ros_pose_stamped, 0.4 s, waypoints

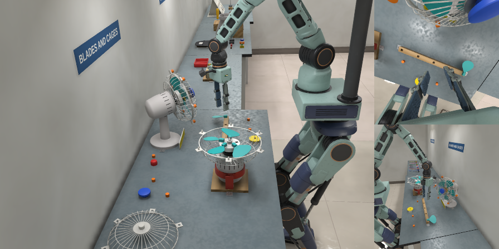R 420 -35 168, -4 0 -100, 58 -81 -2, 45. Base. Camera 376 1495 863, 12 -88 -46, -99 -11 -6
pose: {position: {x: 0.4199, y: -0.0348, z: 0.1685}, orientation: {x: -0.952, y: -0.306, z: 0.021, w: 0.006}}
gripper: {position: 0.0451}
base: {forward: 0.0000, left: 0.0000, turn_left: 0.000}

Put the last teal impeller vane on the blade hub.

pose: {position: {x: 0.4105, y: -0.1363, z: 0.1085}, orientation: {x: -0.995, y: -0.091, z: 0.030, w: -0.001}}
gripper: {position: 0.0442}
